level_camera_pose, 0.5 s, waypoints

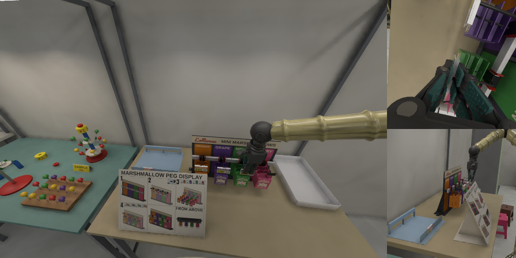R 271 522 426, 0 100 2, 11 -2 99, 7. Base. Camera 760, 0 55 84, 100 0 0
R568631357500600502511498599007 B500500500

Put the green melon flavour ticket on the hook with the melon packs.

R568631357500600502511498599005
